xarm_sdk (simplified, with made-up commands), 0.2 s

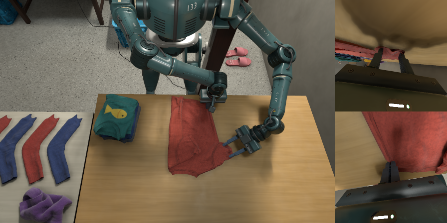R 383 170 22, -1 2 -100, 0 -100 -2, 3. L 596 240 17, 30 -70 -65, 92 39 1, 44. Base. Camera 817 -41 859, -43 2 -90, 0 100 2
right.set_servo_cartesian([383.3, 170.0, 21.6, -179.1, 0.4, -0.2])
right.set_gripper_position(22)
left.set_servo_cartesian([595.7, 240.2, 17.1, 179.5, 49.6, 112.8])
left.set_gripper_position(339)
base.move(0.0, 0.0, 0.0)

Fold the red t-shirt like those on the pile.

right.set_servo_cartesian([383.7, 170.0, 21.5, -179.1, 0.4, -0.2])
right.set_gripper_position(23)
left.set_servo_cartesian([594.7, 240.4, 13.1, 180.2, 49.1, 113.0])
left.set_gripper_position(319)
base.move(-0.1, -0.1, 0.0)
